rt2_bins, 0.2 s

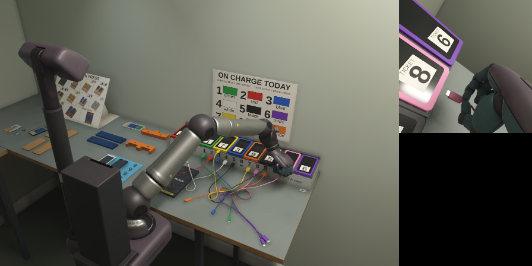R 616 -358 892, -9 3 -100, -6 -100 -2, 0, tips 16 38 106, 19 51 109, 7 44 67, -10 41 60, -22 41 54. Base. Camera -622 -645 1802, 76 43 -49, 49 -87 0

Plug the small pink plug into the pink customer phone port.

0 129 128 128 132 126 126 255 128 129 128 128 127 127 128 128 128 128 128 128 128 128 128 128 128 128
